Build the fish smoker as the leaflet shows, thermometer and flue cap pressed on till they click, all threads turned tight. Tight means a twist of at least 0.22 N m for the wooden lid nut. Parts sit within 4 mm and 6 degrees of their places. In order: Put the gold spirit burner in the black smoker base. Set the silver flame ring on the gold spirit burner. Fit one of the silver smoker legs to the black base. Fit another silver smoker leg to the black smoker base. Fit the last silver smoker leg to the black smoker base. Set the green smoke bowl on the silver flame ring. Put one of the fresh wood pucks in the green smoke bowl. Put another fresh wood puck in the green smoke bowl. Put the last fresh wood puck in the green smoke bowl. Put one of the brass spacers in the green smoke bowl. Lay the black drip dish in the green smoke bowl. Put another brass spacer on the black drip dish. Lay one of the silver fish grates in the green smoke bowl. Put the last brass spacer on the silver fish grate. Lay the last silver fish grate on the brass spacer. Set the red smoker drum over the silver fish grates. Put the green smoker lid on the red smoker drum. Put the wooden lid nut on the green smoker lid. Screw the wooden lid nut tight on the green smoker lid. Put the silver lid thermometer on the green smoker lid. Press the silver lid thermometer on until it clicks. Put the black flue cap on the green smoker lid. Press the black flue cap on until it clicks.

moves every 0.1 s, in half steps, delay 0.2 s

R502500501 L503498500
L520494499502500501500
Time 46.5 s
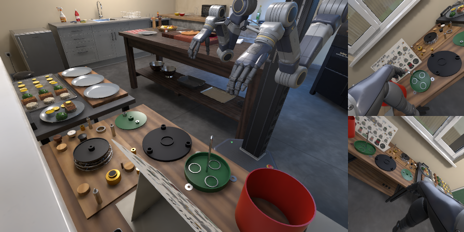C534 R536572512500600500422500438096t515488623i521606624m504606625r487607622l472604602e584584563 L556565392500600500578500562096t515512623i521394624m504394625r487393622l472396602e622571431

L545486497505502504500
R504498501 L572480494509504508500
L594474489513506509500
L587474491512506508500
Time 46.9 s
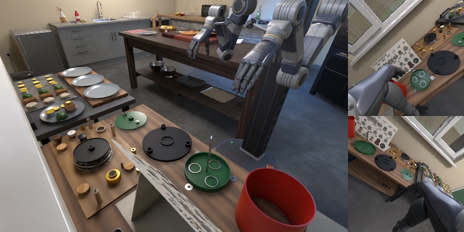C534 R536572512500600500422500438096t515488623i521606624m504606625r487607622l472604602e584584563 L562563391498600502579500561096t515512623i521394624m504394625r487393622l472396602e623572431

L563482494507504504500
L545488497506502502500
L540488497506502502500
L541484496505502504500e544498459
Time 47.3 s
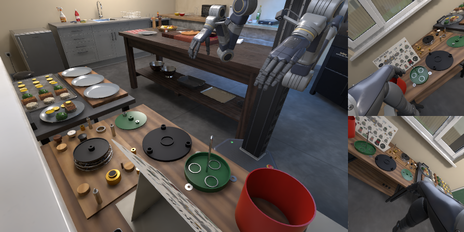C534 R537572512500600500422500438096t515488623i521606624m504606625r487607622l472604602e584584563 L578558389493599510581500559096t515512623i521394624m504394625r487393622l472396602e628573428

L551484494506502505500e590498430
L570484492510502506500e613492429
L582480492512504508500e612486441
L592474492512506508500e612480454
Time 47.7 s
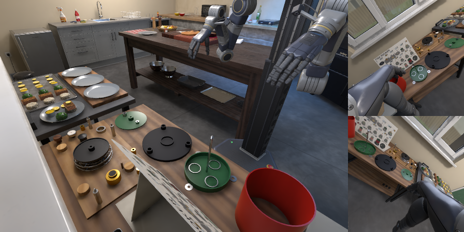C534 R536572512500600500422500438096t515488623i521606624m504606625r487607622l472604602e584584563 L588555388490598514582500558096t515512623i521394624m504394625r487393622l472396602e638573419

L599470493513506509500e614476467
L603470492515506510500e612474481
L601470490515506510500e604474493
L584474492512504508500e582476500
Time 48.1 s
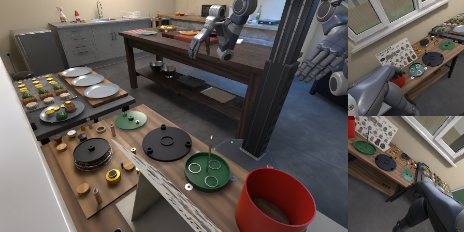C534 R537572512500600500422500438096t515488623i521606624m504606625r487607622l472604602e584584563 L609550386485596524584500554096t515512623i521394624m504394625r487393622l472396602e663570409

L562482496509502505500e558482503
L533490499e533490502
L510496501
hold
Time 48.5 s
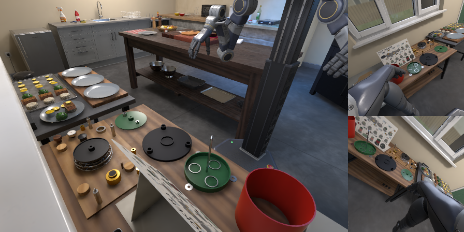C534 R537572511500600500422500438096t515488623i521606624m504606625r487607622l472604602e584584563 L625545385480593532585500552096t515512623i521394624m504394625r487393622l472396602e682565409

hold
hold
hold
L502498504
L502498504
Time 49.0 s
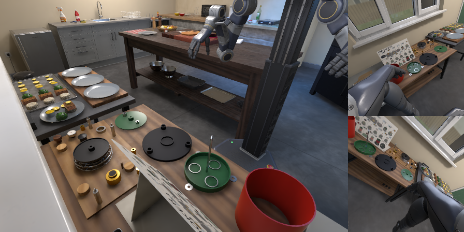C534 R536572511500600500422500438096t515488623i521606624m504606625r487607622l472604602e584584563 L625545385481593532585500552096t515512623i521394624m504394625r487393622l472396602e684564409

hold
hold
B501500500
B506498501
B514495502
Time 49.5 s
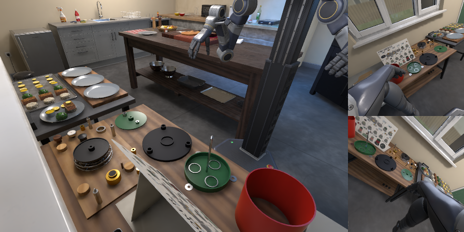C534 R537572511500600500422500438096t515488623i521606624m504606625r487607622l472604602e584584563 L626545385481593532585500552096t515512623i521394624m504394625r487393622l472396602e684564409

B522493502
B529491503
B536488504
R496502499 B542486505
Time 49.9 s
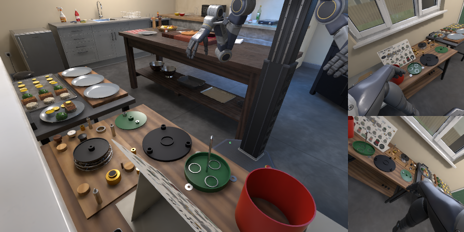C534 R532572509499600500422499437096t515488623i521606624m504606625r487607622l472604602e578584560 L622544383480593532585500552096t515512623i521394624m504394625r487393622l472396602e679564407

B547485505
B551484505
L499498501 B554483506
B557483506
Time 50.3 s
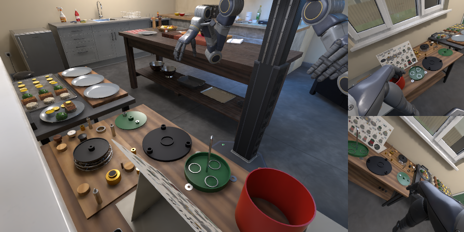C534 R513572501500600500423500436096t515488623i521606624m504606625r487607622l472604602e560584553 L605545376480593532584500554096t515512623i521394624m504394625r487393622l472396602e662565400

B559482506
B559481506
B558481507
B557482506
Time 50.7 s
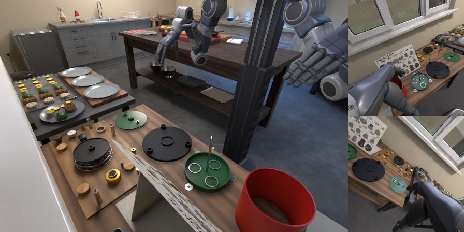C534 R489572488500600500424500435096t515488623i521606624m504606625r487607622l472604602e534584541 L582545365479593531583500555096t515512623i521394624m504394625r487393622l472396602e639564391

B555483506
B551484506
B546485505
B541487504
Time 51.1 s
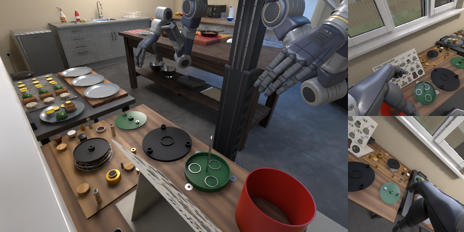C534 R464572476500600500425500433096t515488623i521606624m504606625r487607622l472604602e509584529 L560545354479593531582500557096t515512623i521394624m504394625r487393622l472396602e617564381

B535489504
B529491503
B522493502
B514495502
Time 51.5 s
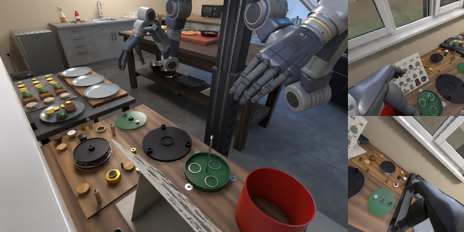C534 R446572466500600500426500432096t515488623i521606624m504606625r487607622l472604602e490584520 L544545346478593531582500558096t515512623i521394624m504394625r487393622l472396602e600564374

B507498501
hold
hold
hold
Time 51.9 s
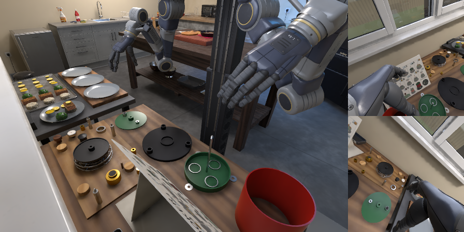C534 R439572462500600500427500432096t515488623i521606624m504606625r487607622l472604602e483584517 L537545343478593530581500558096t515512623i521394624m504394625r487393622l472396602e594564371

hold
hold
hold
hold
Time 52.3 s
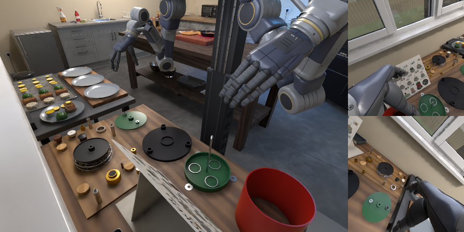C534 R440572462500600500427500432096t515488623i521606624m504606625r487607622l472604602e483584517 L539545343478593530581500558096t515512623i521394624m504394625r487393622l472396602e594564371

hold
hold
R501504501e499504501 L500504503
R500516503e499516501 L499516501e499516499
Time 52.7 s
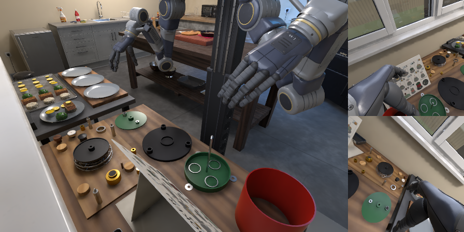C534 R440572462500600500427500432096t515488623i521606624m504606625r487607622l472604602e483584517 L538545343478593530581500558096t515512623i521394624m504394625r487393622l472396602e594564371

R500532503e499532501 L500530503e499530499
R500544503e504542496 L500540503e500542500
R501552501e520550486 L501550501e500548506
R501552501e524550485 L501552501e499548507
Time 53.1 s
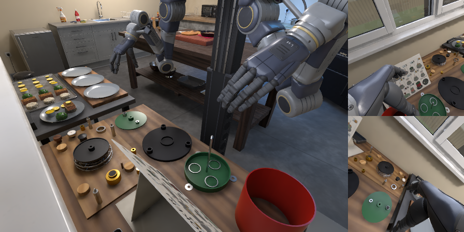C534 R440576462500600500427500432096t515488623i521606624m504606625r487607622l472604602e483587517 L538549343478593530581500558096t515512623i521394624m504394625r487393622l472396602e594568371

R501544501e509544494 L503544503e499544501
R501538504e494538503 L501536504e500540497
R501538504e497540503 L500538503e500540497
R500540503e500540500 L500540503e500540500
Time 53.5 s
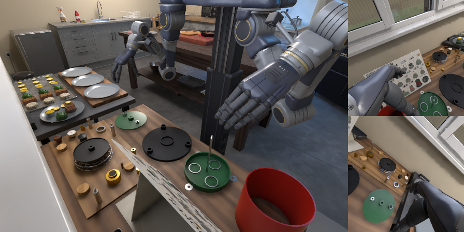C534 R440587462500600500427500432096t515488623i521606624m504606625r487607622l472604602e487598514 L538560343478593530581500558096t515512623i521394624m504394625r487393622l472396602e594579372

R500540503e499540501 L500538503e500540500
R500540503e499540501 L501538501e499540499
R501538501e493538504 L501536501e500538497
R501528501e473532515 L500528503e503532492
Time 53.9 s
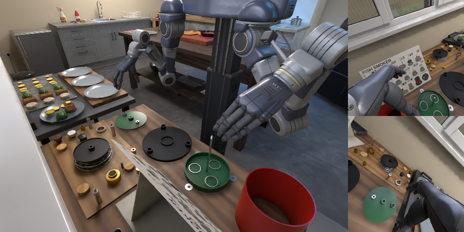C534 R440596462500600500427500432096t515488623i521606624m504606625r487607622l472604602e487607515 L538569343478593530581500558096t515512623i521394624m504394625r487393622l472396602e594588372

R500514503e472518517 L500514503e503518492
hold
hold
hold
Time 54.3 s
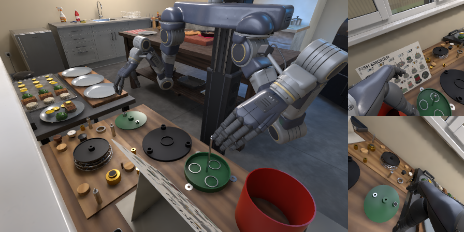C534 R440603462500600500427500432096t515488623i521606624m504606625r487607622l472604602e483614517 L538575343478593530581500558096t515512623i521394624m504394625r487393622l472396602e594595370

hold
hold
Lm500502500
Li498500500m500519499r500511501l500502501
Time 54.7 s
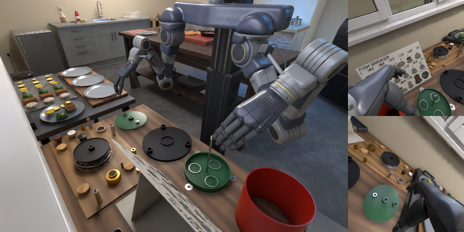C534 R440603462500600500427500432096t515488623i521606624m504606625r487607622l472604602e483614517 L538575343478593530581500558096t515512623i521394624m504394625r487393622l472396602e594595371

Li496500500m500544485r500542494l502524507
Li495500500m501554462r502563467l506554496
Lm502539457r503549448l507560468
Li498500500m502516470r502521458l505537455
Lm501504488l501510466
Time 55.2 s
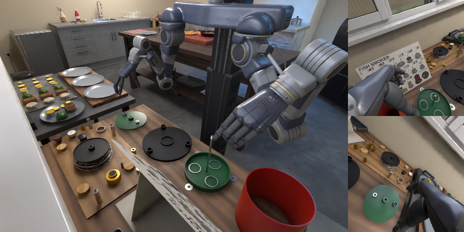C534 R440603462500600500427500432096t515488623i521606624m504606625r487607622l472604602e483614517 L538575343478593530581500558080t515512623i517394624m505440608r488439612l474425609e594595371

Lm500501494
Lm500500496r500500498l500498495
Rm500498500 Lr500500498l500499497
Ri498500500m500481499r500489501l500498501 Lr500500498l501500498
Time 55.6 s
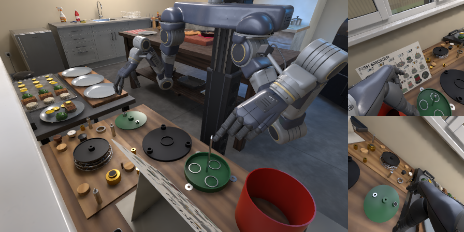C534 R440603462500600500427500432096t515488623i521606624m504606625r487607622l472604602e483614517 L538575343478593530581500558072t515512623i515395624m506457577r490460570l478462563e594595371

Ri496500500m500456485r500458494l502476507 Lr500500498
Ri495500500m502446462r502437467l506446496 Lr500500498
Rm502461457r503451448l507440468
Ri498500500m502484470r502479458l505463455 Lr500499499
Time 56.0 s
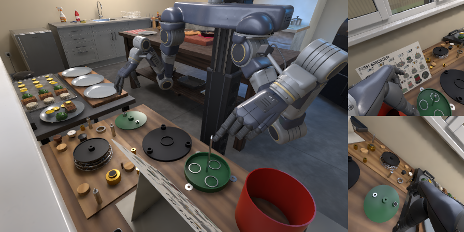C534 R440603462500600500427500432091t515488623i519605624m504582622r487588622l472597606e483614517 L538575343478593530581500558072t515512623i515394624m506456575r490461568l479461560e594595371

Rl501490466
Rm500499494
Rm500500496r500500498l500502495
Rr500500498l500501497 E499510
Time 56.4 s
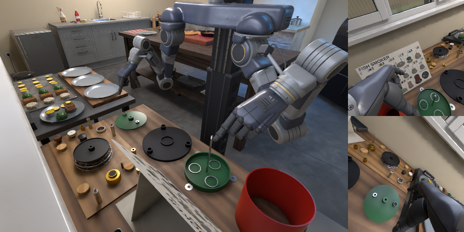C534 R440603462500600500427500432071t515488623i515605624m506544578r490539571l479538566e483614517 L538575343478593530581500558072t515512623i515394624m506456575r490460566l479461560e594595371

Rr500500498l501500498 E497533
Rr500500498 E494559
E493573
E493564
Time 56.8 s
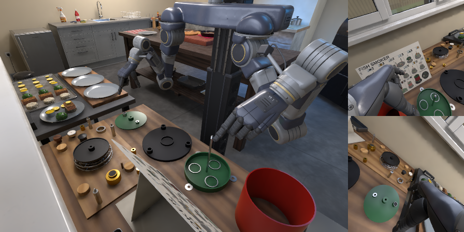C534 R440603462500600500427500432072t515488623i515606624m506544575r490539568l478539560e483614517 L538575343478593530581500558072t515512623i515394624m506456575r490460566l479461560e594595371

Rr500501499 E496540
hold
hold
hold
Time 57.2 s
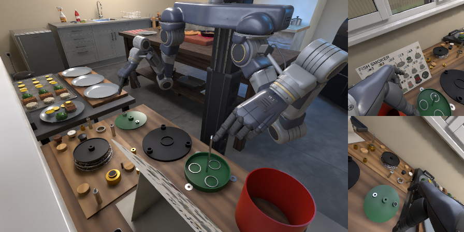C534 R440603462500600500427500432072t515488623i515606624m506544575r490540567l479539560e483614517 L538575343478593530581500558072t515512623i515394624m506456575r490460566l479461560e594595371

hold
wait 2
R501500476500494500500t500501500i500499500
R502500446500488500500
R501500424500484500500t500514503i500487503m500500498r500500498l500501499
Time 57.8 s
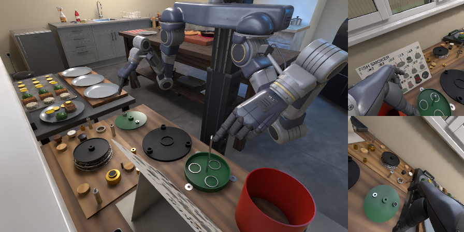C534 R440603462500600500427500432072t515488623i515606624m506544575r490540567l479539560e483614517 L538575343478593530581500558072t515512623i515394624m506456575r490460566l479461560e594595371

R501502409500480500500t500503501i500498501m500499500r500500499l500501500
R500502401499478501500
R500500401497478500500t500497499i500502499m500500501
R502500402499478499500
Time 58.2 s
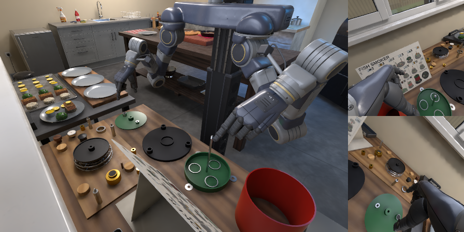C534 R439603446500600501436501423060t515496625i515598626m506544574r490540566l479539559e467609516 L538575343478593530581500558072t515512623i515394624m506456575r490460566l479461560e594595371

R502502402499478499500t500502500i500498500e435466449
R502506402499478501500
R500510404499478501500t500502500i500498500
R500516404497476500500t500509502i500490502m500500499l500500499
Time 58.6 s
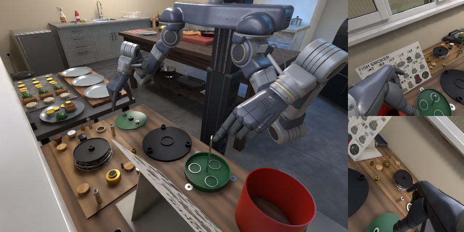C534 R439603423501600501450501414063t515493624i515599625m506544575r490540566l479540560e450602505 L538575343478593530581500558072t515512623i515394624m506456575r490460566l479461560e594595371

R499522405497476500500t500503500i500497500l500499500
R499530408497478500500t500513501i500487501m500500499r500500499l500500499
R499534411497478500500t500499499i500501499m500500501r500500501l501500500
R499538411497478500500t500505500i500494500m501500500r500501500e489476445
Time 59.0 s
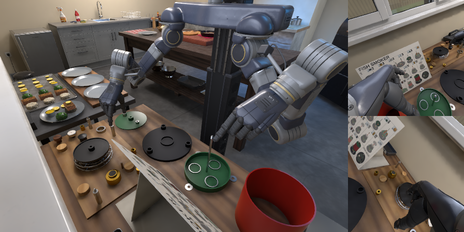C534 R439607401500600501466501406053t515500625i515593626m506544574r490540566l479539559e442596492 L538575343478593530581500558072t515512623i515394624m506456575r490460566l479461560e594595371

R499540411499478501500t501516499i501484499m500500497r500500497l500500498
R498540412499478501500t500503500i500497500m500500499r499500500l500499500
R498540412497478500500t499495499i499507499m500500501r500500501l500500501
R496540411497478500500m500500502
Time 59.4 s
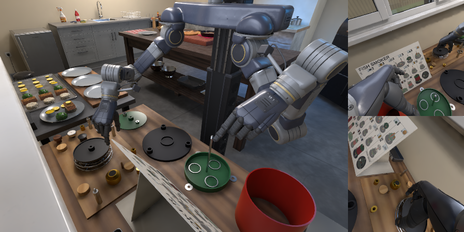C534 R439615380500600501482501402040t516508625i516583626m507544573r490540565l479539559e440591479 L538575343478593530581500558072t515512623i515394624m506456575r490460566l479461560e594595371

R498538415497478500500t500496499
R497530434497482500500t500499500i500501500
R496522455499488501500
R497512477
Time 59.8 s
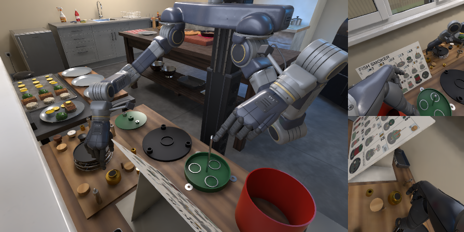C534 R439624360501600501500501400047t515504624i515589625m506544574r490540566l479539560e442584462 L538575343478593530581500558072t515512623i515394624m506456575r490460566l479461560e594595371

hold
hold
hold
hold
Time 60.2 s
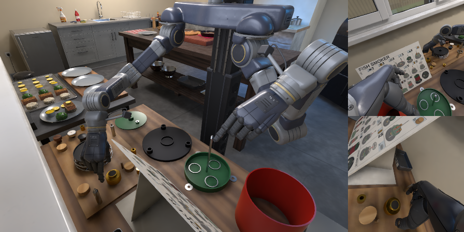C534 R439627353500600501505501400047t515504624i515590625m506544574r490540566l479539560e445581455 L538575343478593530581500558072t515512623i515394624m506456575r490460566l479461560e594595371

hold
R500500506
hold
hold
hold
